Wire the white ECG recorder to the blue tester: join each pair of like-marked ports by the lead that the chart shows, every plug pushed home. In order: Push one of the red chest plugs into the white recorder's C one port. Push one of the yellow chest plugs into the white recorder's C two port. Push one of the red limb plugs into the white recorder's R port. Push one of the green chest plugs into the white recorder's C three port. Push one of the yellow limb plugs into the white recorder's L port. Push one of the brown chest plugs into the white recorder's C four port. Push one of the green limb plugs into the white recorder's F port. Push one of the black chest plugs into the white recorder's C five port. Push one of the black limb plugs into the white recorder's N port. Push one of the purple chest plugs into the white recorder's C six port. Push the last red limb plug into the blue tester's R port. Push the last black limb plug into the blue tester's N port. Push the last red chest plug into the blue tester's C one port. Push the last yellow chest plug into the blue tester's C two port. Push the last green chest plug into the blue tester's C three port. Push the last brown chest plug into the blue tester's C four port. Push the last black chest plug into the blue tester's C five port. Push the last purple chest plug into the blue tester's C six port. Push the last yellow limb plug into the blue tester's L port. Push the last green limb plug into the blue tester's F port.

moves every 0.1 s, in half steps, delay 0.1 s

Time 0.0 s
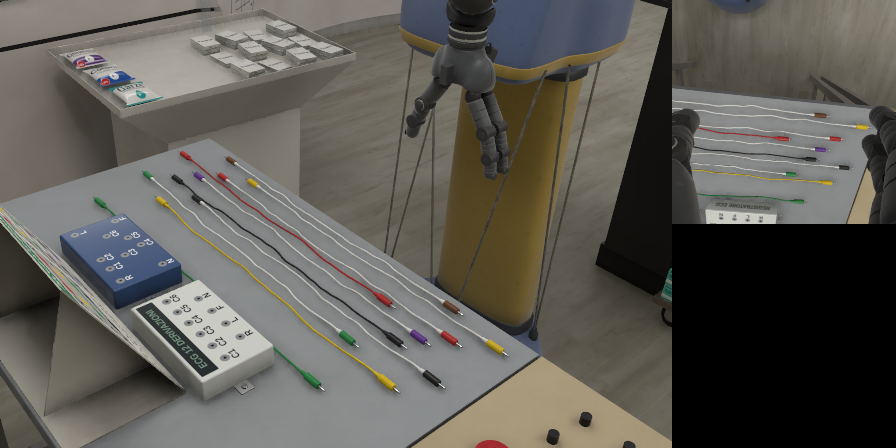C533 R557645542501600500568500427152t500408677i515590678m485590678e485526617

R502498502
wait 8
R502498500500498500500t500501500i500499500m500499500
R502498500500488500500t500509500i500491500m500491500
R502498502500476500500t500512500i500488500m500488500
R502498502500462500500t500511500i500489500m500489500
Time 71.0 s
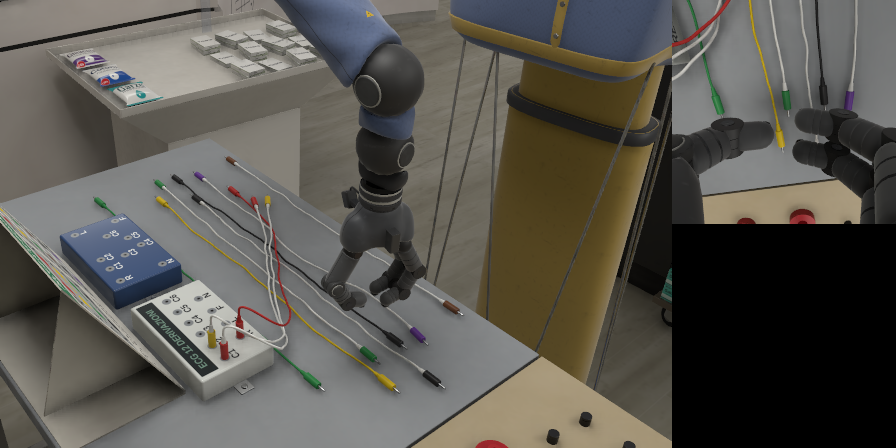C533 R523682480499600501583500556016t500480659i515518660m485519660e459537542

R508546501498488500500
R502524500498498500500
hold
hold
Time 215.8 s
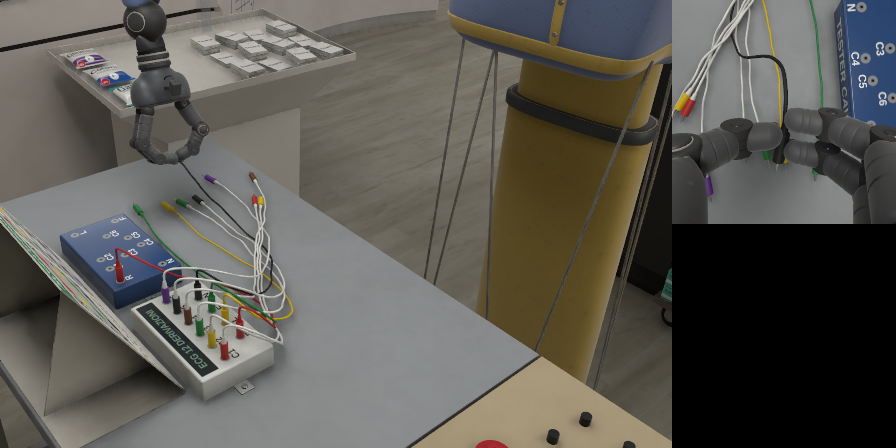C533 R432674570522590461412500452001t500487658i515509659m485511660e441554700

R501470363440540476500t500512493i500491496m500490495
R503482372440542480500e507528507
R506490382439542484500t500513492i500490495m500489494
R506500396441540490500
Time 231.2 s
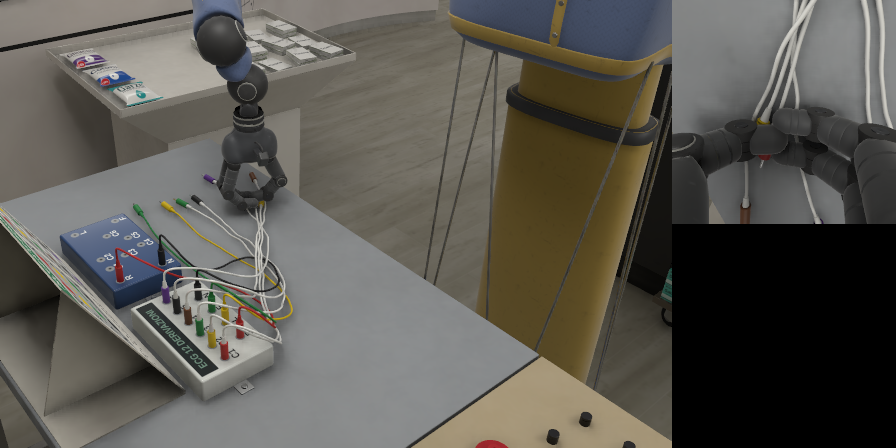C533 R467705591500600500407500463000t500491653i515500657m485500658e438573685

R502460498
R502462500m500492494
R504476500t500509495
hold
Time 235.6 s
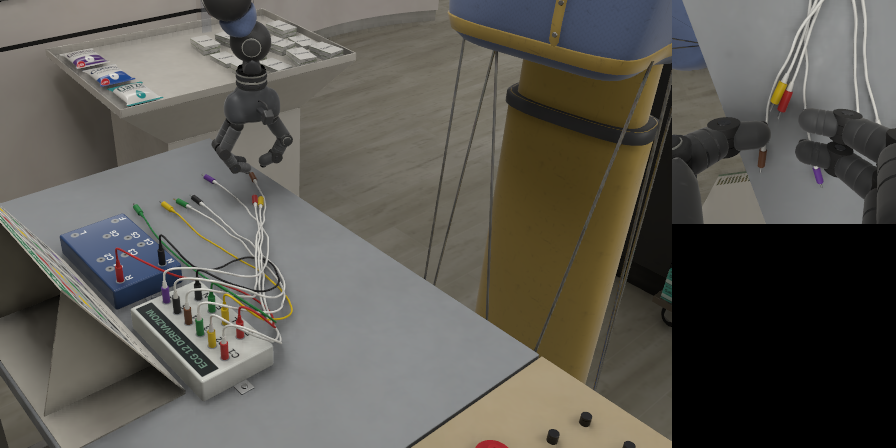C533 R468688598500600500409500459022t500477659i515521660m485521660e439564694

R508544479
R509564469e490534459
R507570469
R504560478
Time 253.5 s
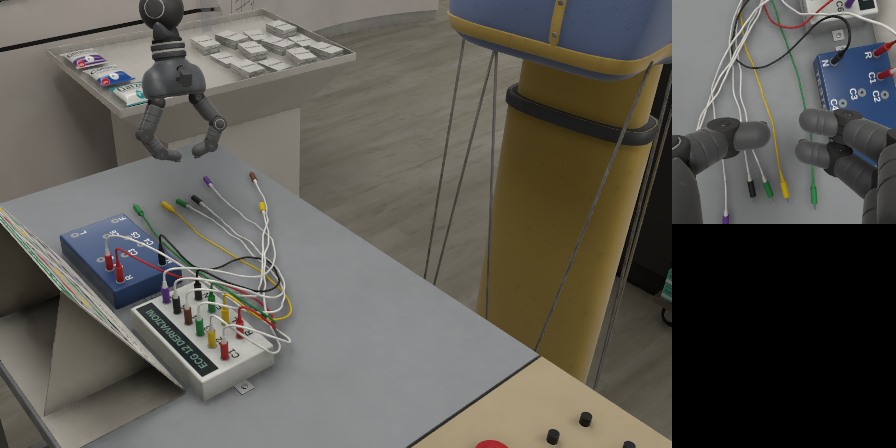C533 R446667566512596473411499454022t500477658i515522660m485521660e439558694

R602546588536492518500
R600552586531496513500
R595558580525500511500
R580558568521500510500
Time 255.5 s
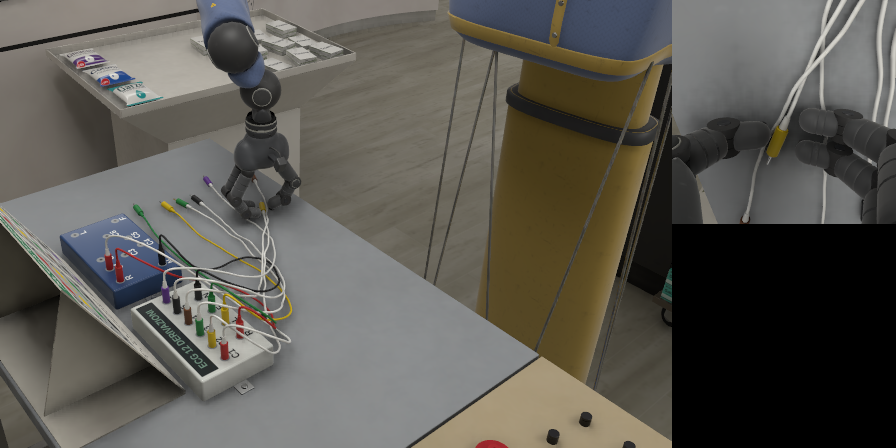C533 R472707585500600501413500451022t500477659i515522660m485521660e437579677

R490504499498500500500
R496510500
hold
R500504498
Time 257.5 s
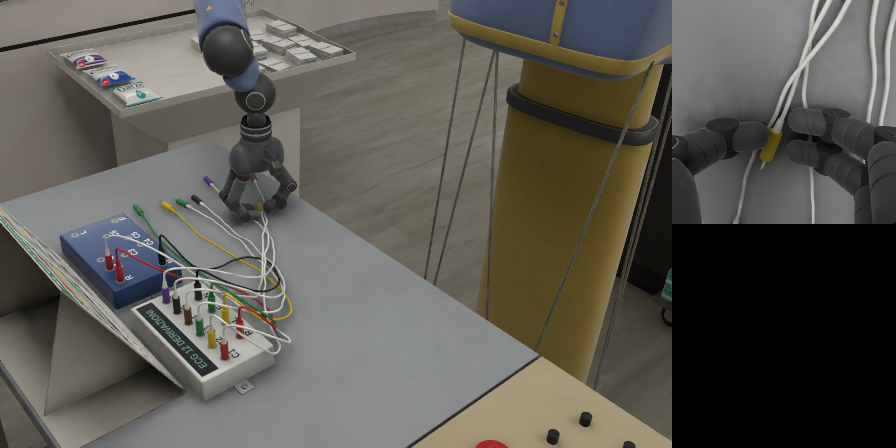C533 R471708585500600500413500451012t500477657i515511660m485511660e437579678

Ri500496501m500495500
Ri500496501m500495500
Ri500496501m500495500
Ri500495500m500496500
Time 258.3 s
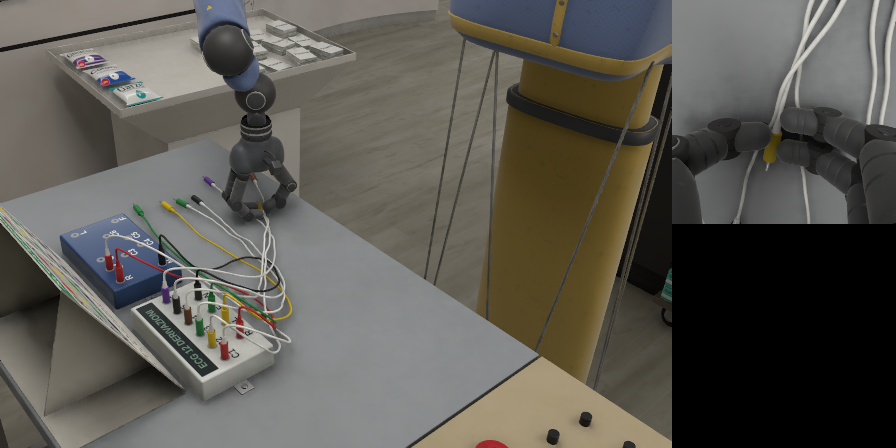C533 R471708585500600500413500451003t500479658i515506660m485505660e437579678

R502466498t500504499i500497499m500497499
R504460500t500504499m500496499
R504460500
R504462500t500504499i500496499
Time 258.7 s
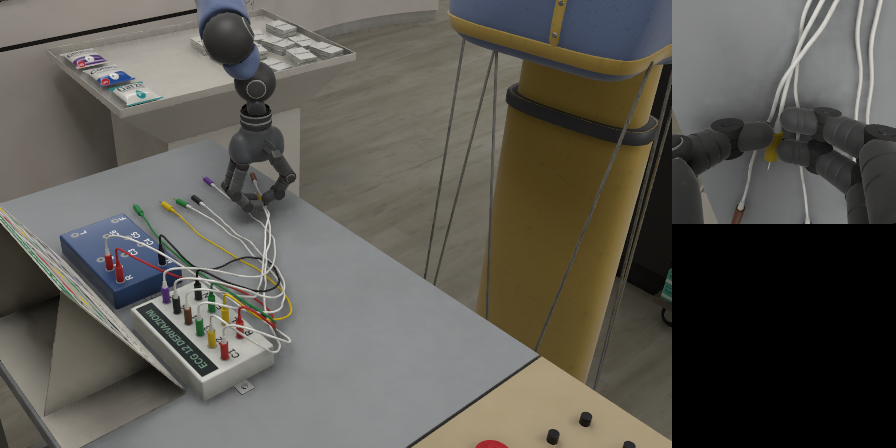C533 R471701584500600500413500451003t500480659i515506660m485505661e437576679

R504476500
Rt500505498i500495498m500495498
R502498500
hold
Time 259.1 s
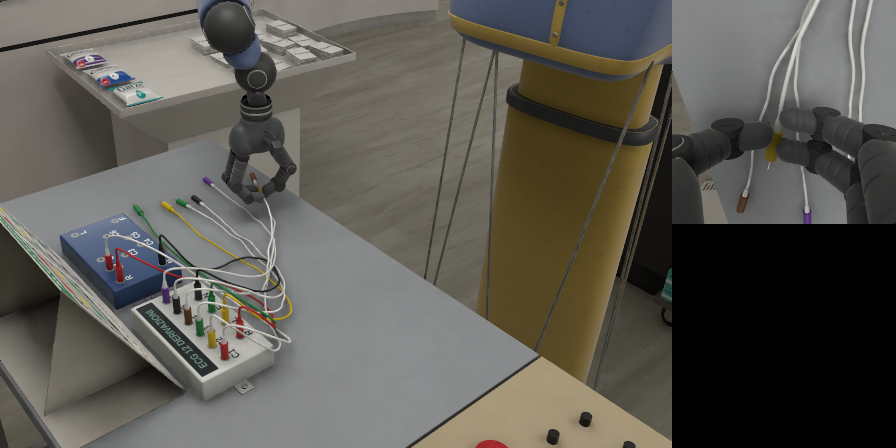C533 R471698585500600500413500451002t500480659i515505661m485504661e437575680

hold
Rt500507497i500495497m500495497
hold
hold
Rt500508497i500494497m500494497
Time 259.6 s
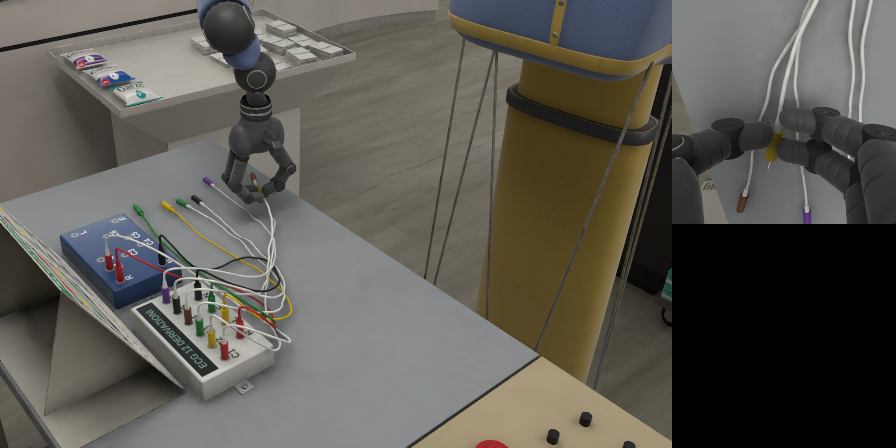C533 R471698585500600500413500451002t500480659i515505661m485504661e437575680

R502488498500498500500
R505462492500490500500t500509496i500493496m500493496
R498438480496486498500e493468507
R468426457485494490500t500510495i500492496m500492495e499450534
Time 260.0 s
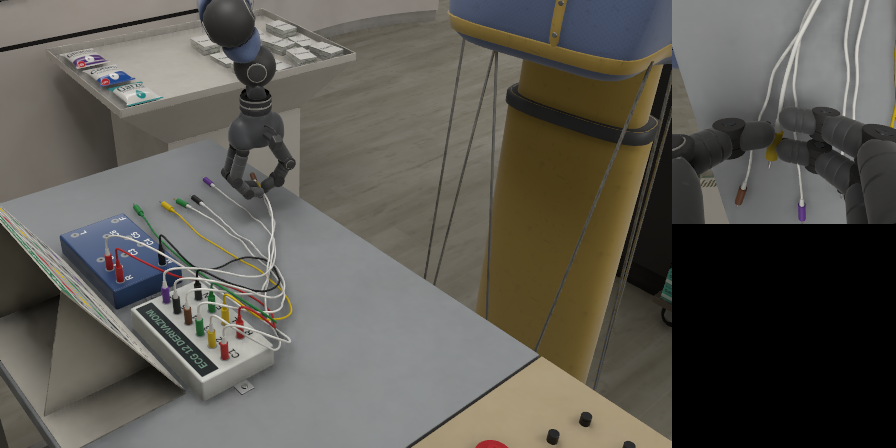C533 R471691583501600499416500446001t500481659i515505661m485504661e436572680

R432424437474506483500
R405432426464518478500t500511494i500491495m500491494
R393444421456526476500
R388452417452530477500
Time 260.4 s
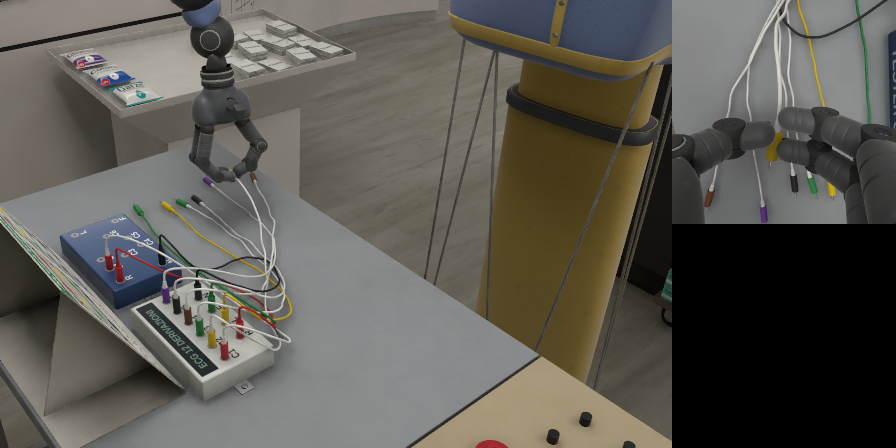C533 R453678567513596475410501455001t500481659i515504661m485504661e438563691

R388458413448530479500t500510495i500492495m500492495
R388464411443530482500t500507497i500494497m500494497e518492540
R388474411439530484500t500505498i500496498m500496498e515508528
R388482409435530488500e513530513
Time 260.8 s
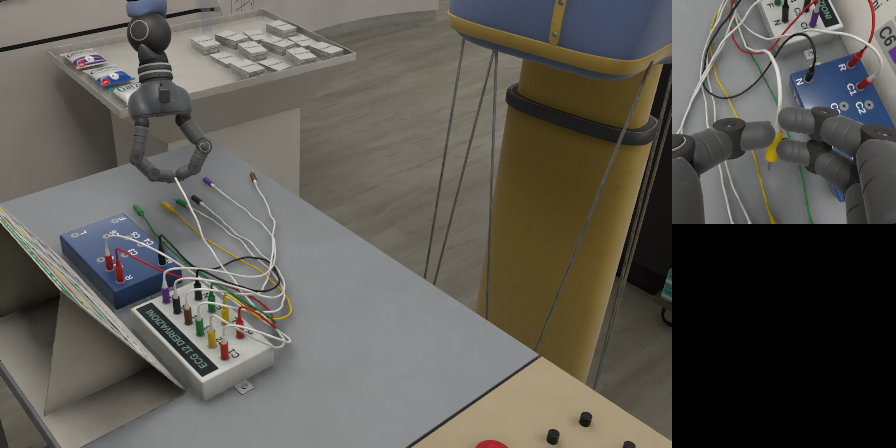C533 R429670547517578439403501475001t500481660i515504661m485504661e441562698

R394494411433530489500e510550499
R407506421432530493500
R424520434434530496500
R454538459438526500500
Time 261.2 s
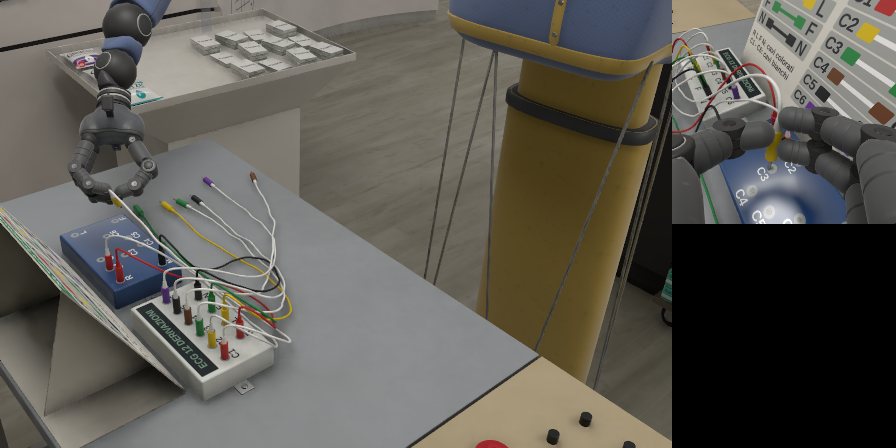C533 R409670529506542409400501494001t500481660i515504661m485505662e443576694

R479552484443522502500
R498558500452518501500
R504554502460516502500
R506542503470512503500
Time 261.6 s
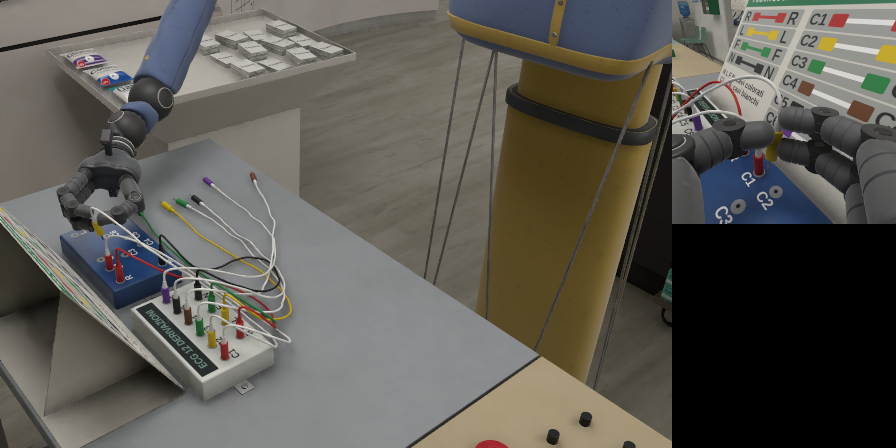C533 R405680527495510401400501505001t500481660i515504661m485505662e449598688

R506522503e518552478
hold
hold
R504500500498502500500
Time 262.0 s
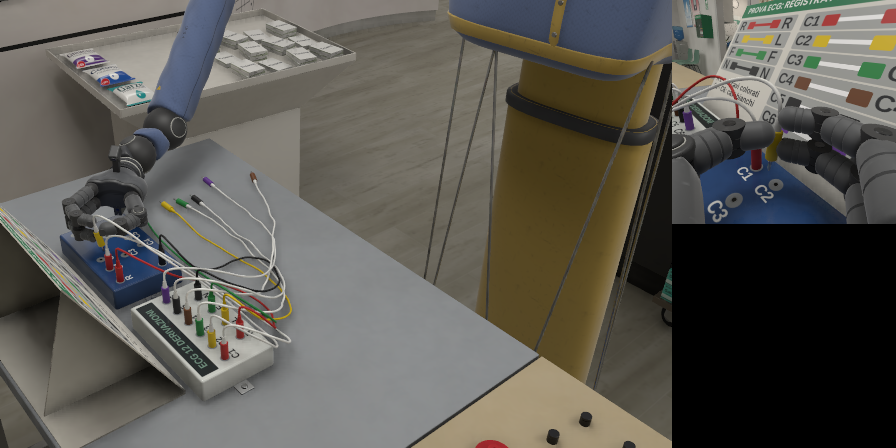C533 R405683527492503400400500508001t500481660i515504661m485505662e451604686

hold
hold
Rt500507497i500495497m500495497
hold
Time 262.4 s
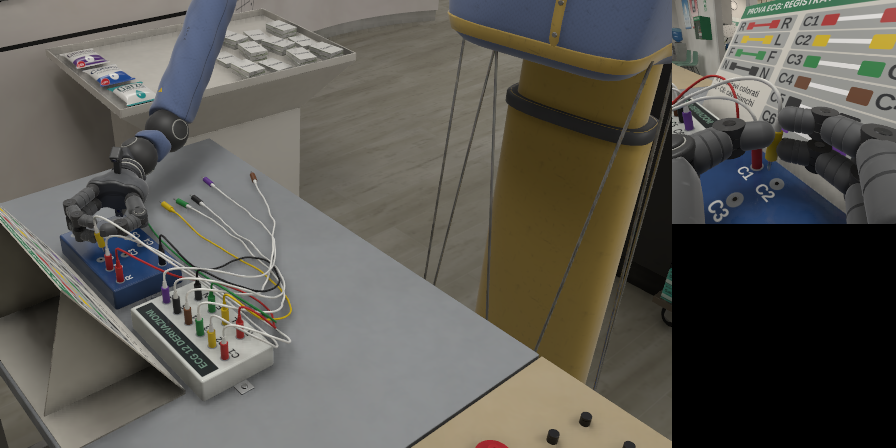C533 R405683527492503400400500508001t500481660i515504661m485505662e452604686

R500500504
R491510511
R489514513
R494512503
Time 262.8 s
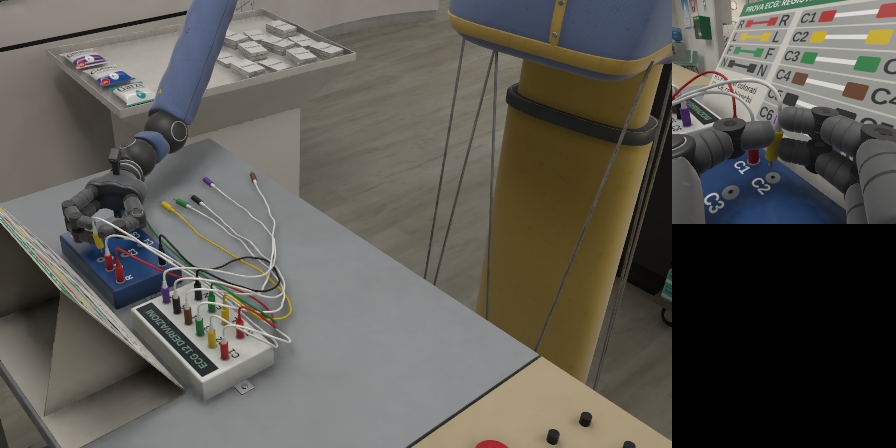C533 R403686529492502400400500508001t500481660i515504661m485505662e452606686

R501508494
R503508492
R503506494
R502504496
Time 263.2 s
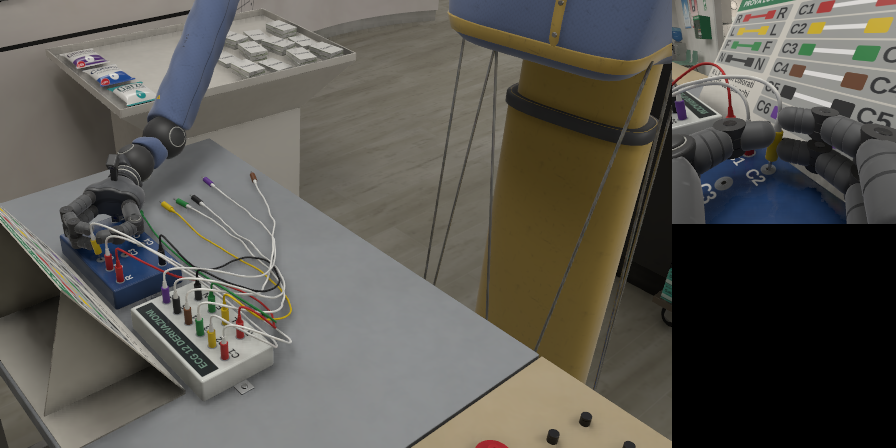C533 R403688527492502400400500508001t500481660i515504661m485505662e453608684

R506504501502500504500
R512504505503500514500
R513506507502500516500
R510504505501500510500
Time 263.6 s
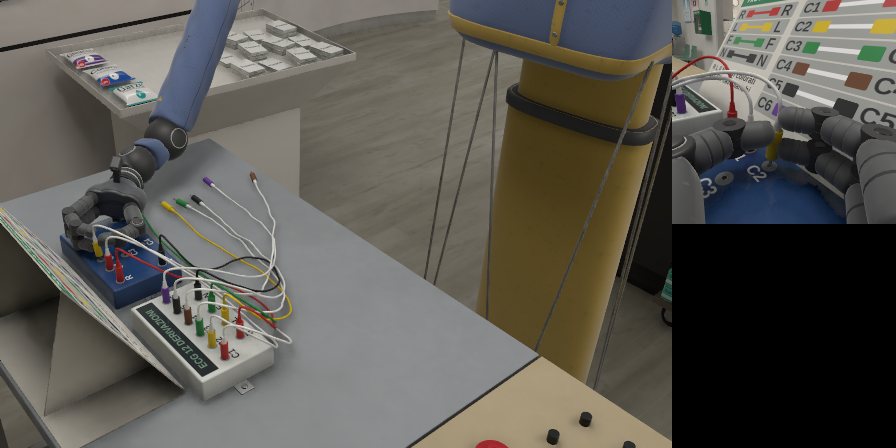C533 R404689528491503400401493508001t500481660i515504661m485505662e453608684

hold
hold
Rt500508496i500494497m500493496
R504502500
R504506500t500509495i500493496m500493495
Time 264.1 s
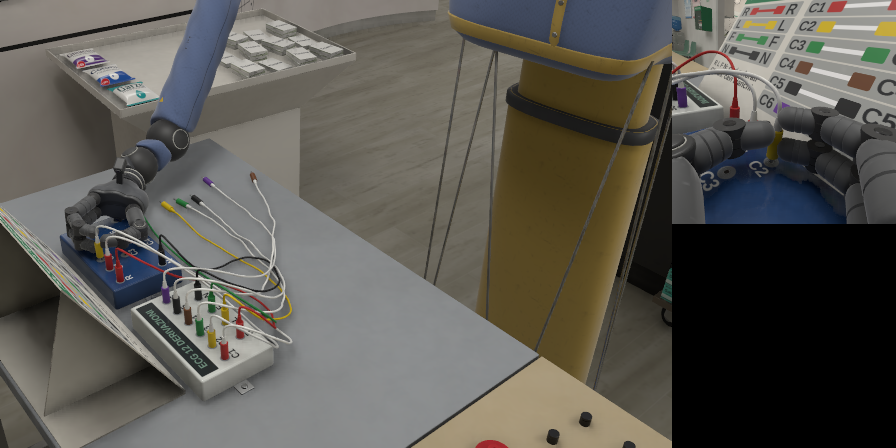C533 R405689528491503400401491508001t500481660i515504661m485505662e453608684

R504512502
R504516502t500510494m500492494
R502518502
R502518502t500511493i500492495m500491494
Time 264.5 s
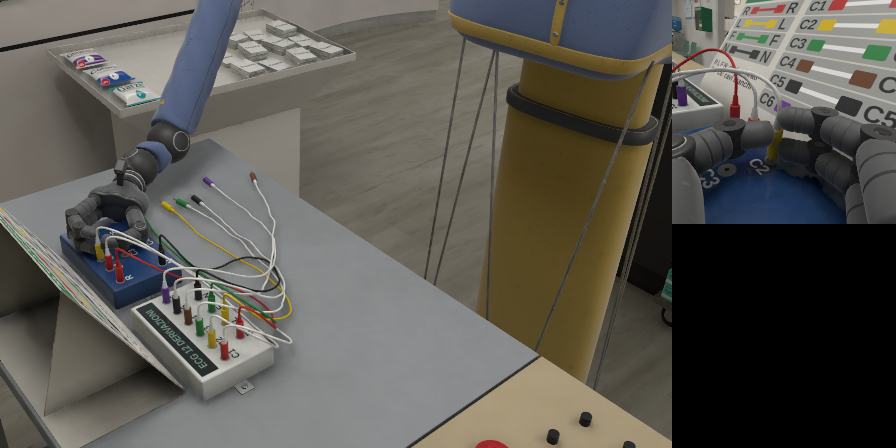C533 R405690528491502400401491508001t500481660i515504661m485505662e453609683

hold
R504514504t500512493i500491494m500490494
R502506504
R502498504t500513492i500490494
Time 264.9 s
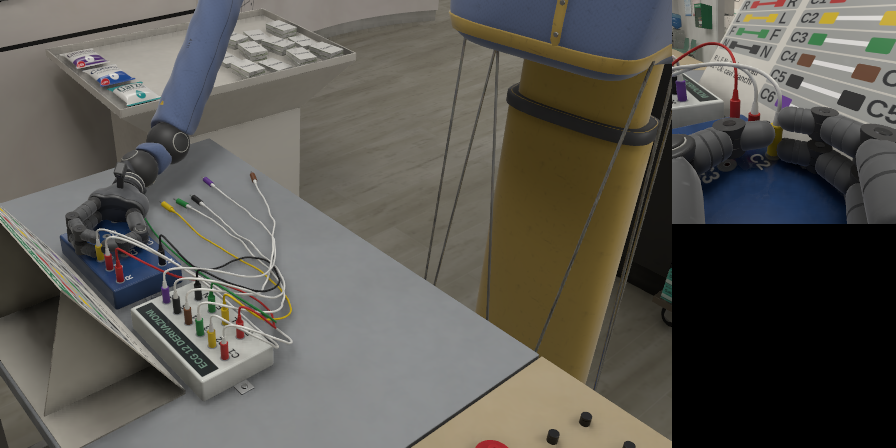C533 R405692528492505400401492508001t500481660i515504661m485505661e453609683

R502492504
Rt500514492m500489493
hold
Rt500515491i500489493m500488492
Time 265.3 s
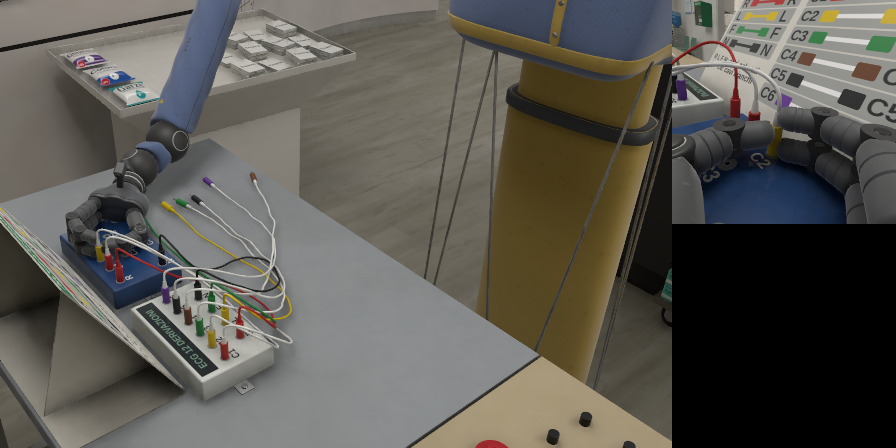C533 R405692528491505400401492508001t500481660i515504661m485505662e453608684

R502492502
Rt500509495i500494496m500493496
Rt500501500i500499500m500499500
Rt500499500i500501500m500501500
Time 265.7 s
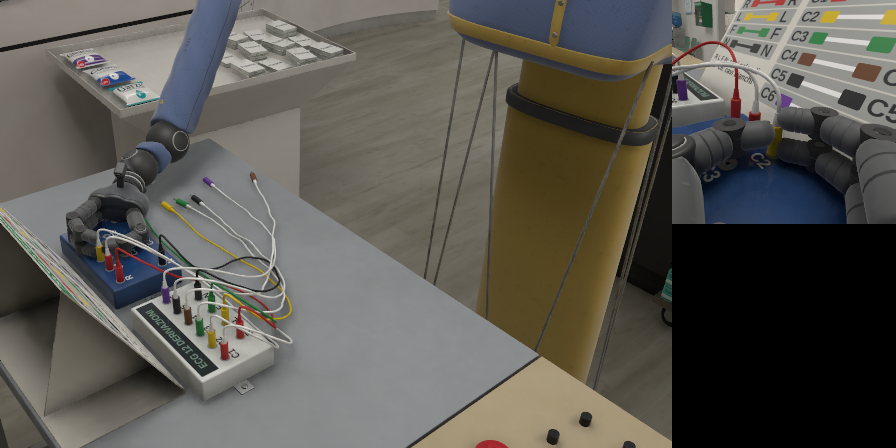C533 R405692528492504400401492508001t500480660i515504661m485505662e453608684

Rt500497500i500503500m500503500
Rt500496499i500504499m500504499
Rt500493500i500511500m500510500
Rt500494499i500515500m500514499
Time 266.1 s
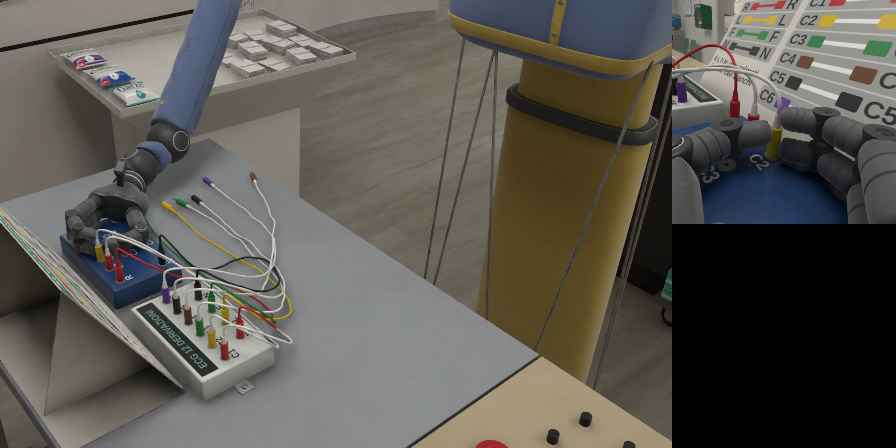C533 R404691528491503400401491508008t500477660i515507661m485508661e453609684

Rt500499499i500512500
Rt500504499m500507499
Rt500505499
hold
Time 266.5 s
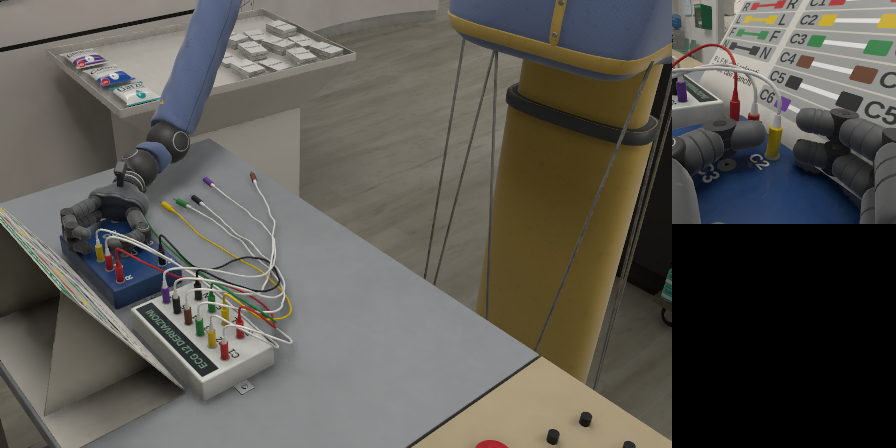C533 R404691528491503400401491508022t500476659i515520661m485520660e453609684

hold
R504496504
R505492515
R506490523
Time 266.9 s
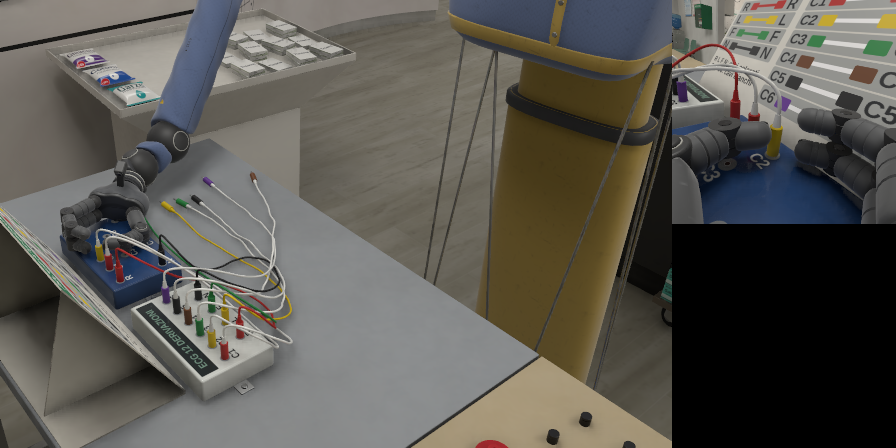C533 R405691529491503400401491508020t500478659i515520661m485520660e453608685

R506488525e499490510
R504490517
R501492508
hold
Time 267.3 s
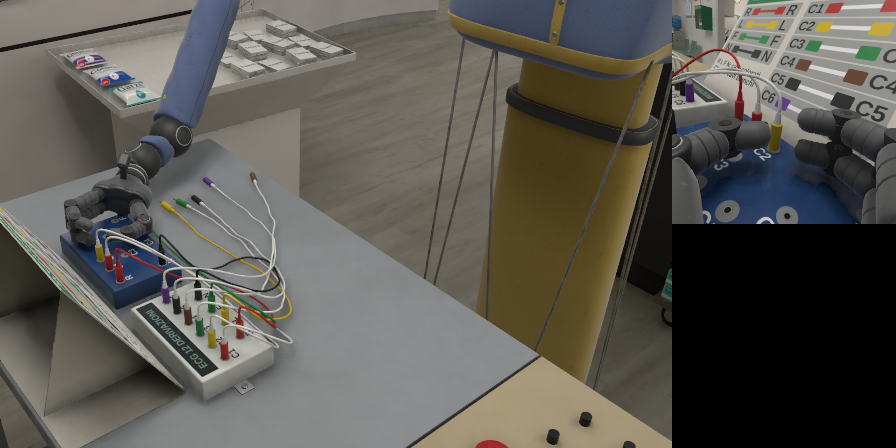C533 R405690533491503400401491508020t500478659i515520661m485521660e453606687

hold
hold
R503498490500500498500
R504500478501500494500
R505500472499500492500
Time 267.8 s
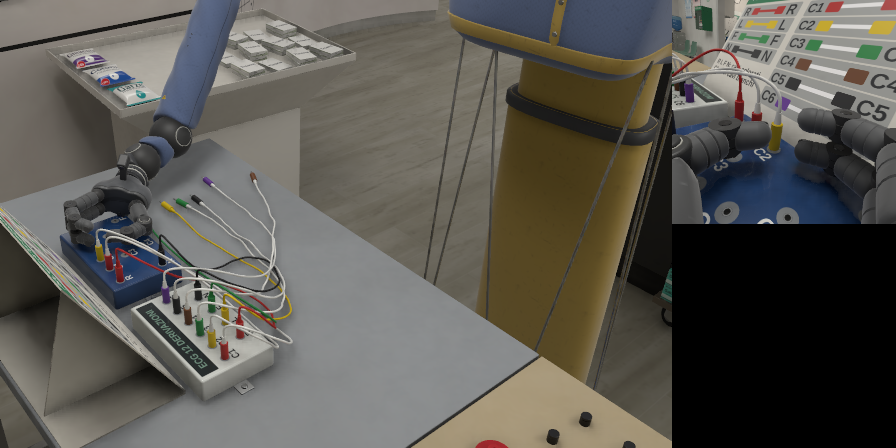C533 R405690531492503400401493508020t500478659i515520661m485521660e453607686

R503500474499500492500
R505500474499500492500
R504498478501500494500
R505498486500500496500
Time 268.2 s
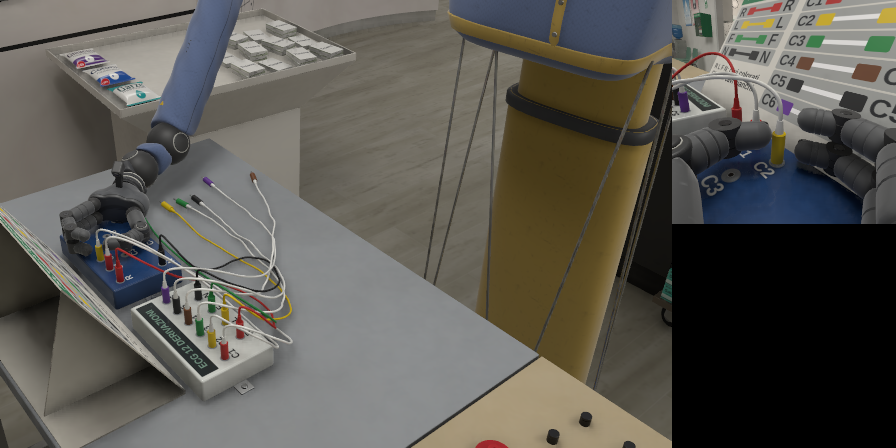C533 R405691526492503400400499508020t500478659i515520661m485521660e453610682

Rt500504500i500495500m500495500
Rt500505500i500494500
Rt500505500m500495500
Rt500499500i500494500m500495500
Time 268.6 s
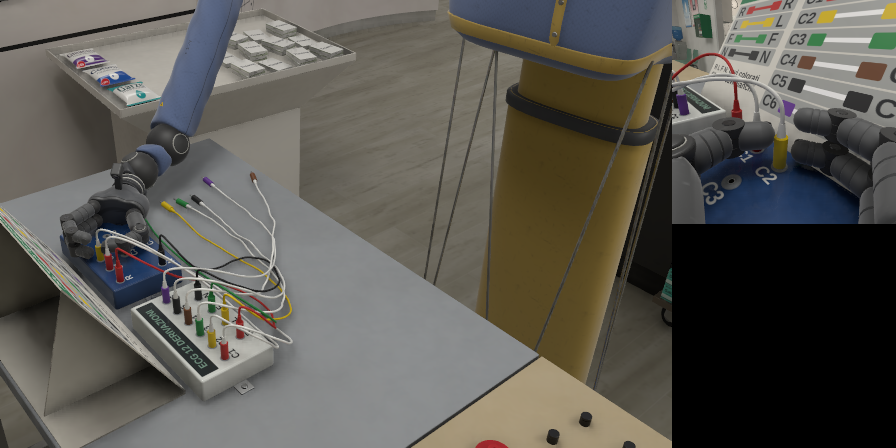C533 R406691525492503400400500508011t500482659i515516661m485516660e453610682

Ri500494500m500495500
Ri500494500m500495500
Ri500494500m500498500
Rt500507497i500496497m500495497
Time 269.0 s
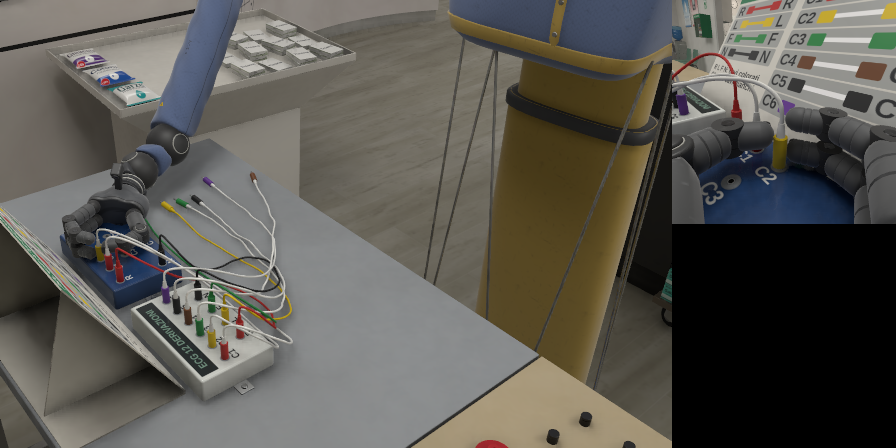C533 R405691525492503400400500508008t500480659i515509661m485512661e453610682

Rt500514493i500492494m500490494
Rt500520489i500487491m500484491
hold
hold
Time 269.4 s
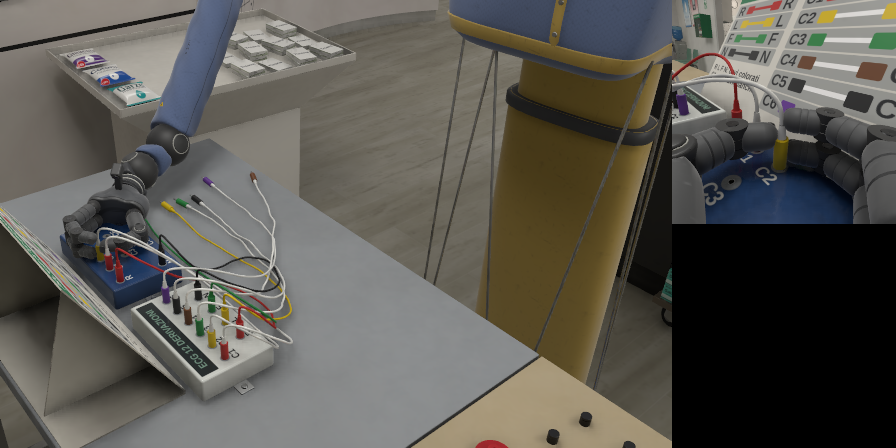C533 R405691525492503400400500508002t500484657i515507659m485511660e453610682

Rt500517490
hold
Ri500487493
R502498502
R502502502
R502506500
R502510500
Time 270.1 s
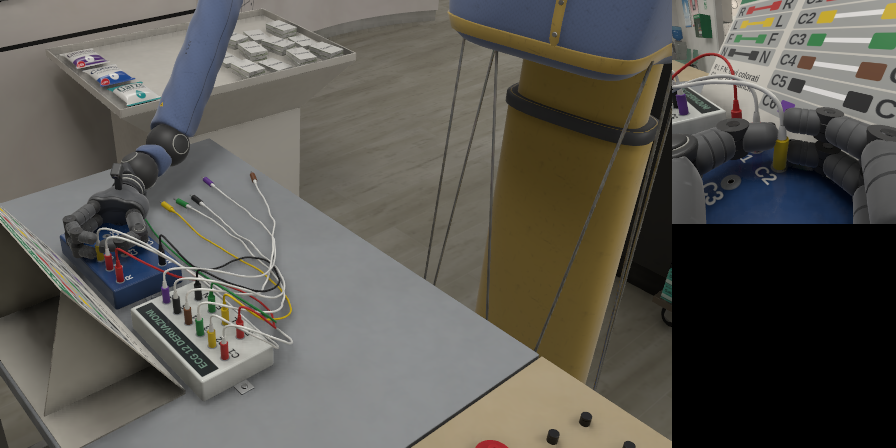C533 R405691525492503400400500508002t500484657i515508659m485511660e453610682

R502512502
R502514502
hold
R504514502
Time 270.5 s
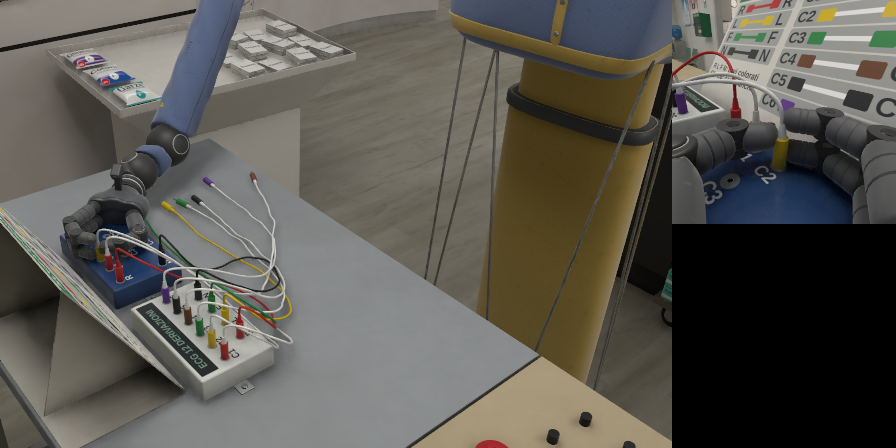C533 R405691525492503400400500508002t500484657i515508659m485511660e453610681

hold
R504506502
R504500502
R504500502
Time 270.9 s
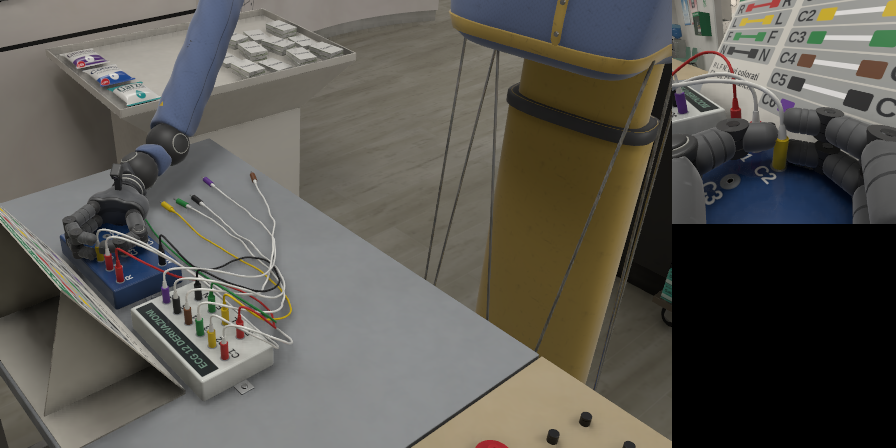C533 R405691525492504400400500508002t500484657i515508659m485511660e453610682

hold
hold
Rt500515491i500489493m500487492
Rt500507496i500498497m500496496
Rt500497500i500509500m500506499
